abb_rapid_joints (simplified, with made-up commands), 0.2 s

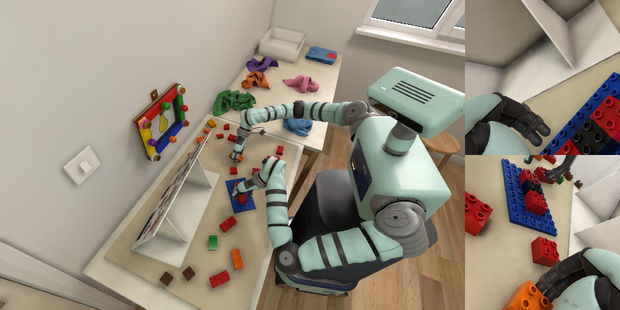R joints 51 50 -32 93 102 -80 -9, 555 -180 26, -1 0 -100, 39 92 0, 29, tips 13 18 105, 18 60 106, 3 60 106. L joints 66 28 -54 109 81 -145 147, 512 49 60, 0 0 -100, -94 -35 0, 41, tips 13 -12 104, 17 -67 105, 3 -66 105. Torso joints 166. Base. Camera 539 528 868, 4 -65 -76, -99 -14 6
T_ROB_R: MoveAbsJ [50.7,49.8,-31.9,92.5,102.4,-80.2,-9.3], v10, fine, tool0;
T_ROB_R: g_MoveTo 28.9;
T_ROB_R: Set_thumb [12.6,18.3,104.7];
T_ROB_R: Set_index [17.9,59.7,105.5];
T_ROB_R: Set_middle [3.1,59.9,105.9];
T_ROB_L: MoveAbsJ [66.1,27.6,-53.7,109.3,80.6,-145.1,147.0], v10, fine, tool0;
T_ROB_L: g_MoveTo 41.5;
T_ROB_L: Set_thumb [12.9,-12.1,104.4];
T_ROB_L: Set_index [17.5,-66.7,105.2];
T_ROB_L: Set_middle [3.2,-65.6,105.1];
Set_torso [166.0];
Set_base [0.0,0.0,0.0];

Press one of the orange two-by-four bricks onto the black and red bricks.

T_ROB_R: MoveAbsJ [51.7,50.4,-32.2,94.2,101.8,-80.3,-5.5], v60, fine, tool0;
T_ROB_R: g_MoveTo 11.8;
T_ROB_R: Set_thumb [14.6,39.3,97.7];
T_ROB_R: Set_index [16.9,47.7,101.5];
T_ROB_R: Set_middle [4.1,53.9,102.9];
T_ROB_L: MoveAbsJ [65.0,31.5,-51.6,112.1,75.9,-136.3,133.3], v80, fine, tool0;
T_ROB_L: g_MoveTo 41.3;
T_ROB_L: Set_thumb [13.0,-12.5,104.4];
T_ROB_L: Set_index [17.4,-67.4,105.2];
T_ROB_L: Set_middle [3.2,-66.0,105.1];
Set_base [-0.1,0.0,0.0];
